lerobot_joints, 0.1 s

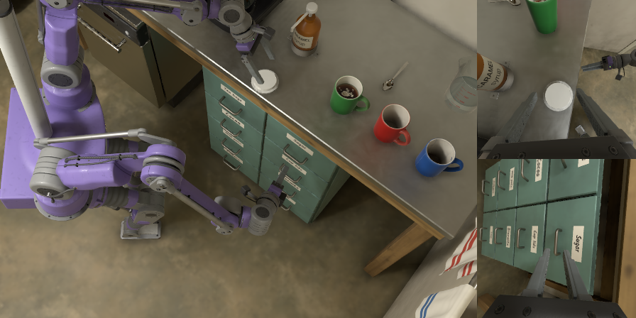R joints 13 56 141 66 71 7, 578 -123 279, 43 77 -47, 36 33 87, 26. L joints -5 6 91 12 55 152, 526 91 581, 40 -21 -89, -46 -89 0, 80. Torso joints 207. Camera 370 -714 1827, 4 39 -92, 100 -8 1
{"right_j1.pos": 13.0, "right_j2.pos": 55.7, "right_j3.pos": 141.2, "right_j4.pos": 66.4, "right_j5.pos": 71.3, "right_j6.pos": 6.8, "right_grip.pos": 33, "left_j1.pos": -4.5, "left_j2.pos": 5.6, "left_j3.pos": 91.2, "left_j4.pos": 11.6, "left_j5.pos": 55.2, "left_j6.pos": 152.0, "left_grip.pos": 100, "t1.pos": 206.5}

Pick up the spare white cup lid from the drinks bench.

{"right_j1.pos": 12.5, "right_j2.pos": 56.3, "right_j3.pos": 140.7, "right_j4.pos": 65.8, "right_j5.pos": 70.7, "right_j6.pos": 6.3, "right_grip.pos": 33, "left_j1.pos": -4.5, "left_j2.pos": 5.6, "left_j3.pos": 91.2, "left_j4.pos": 11.6, "left_j5.pos": 55.2, "left_j6.pos": 152.0, "left_grip.pos": 100, "t1.pos": 206.5}
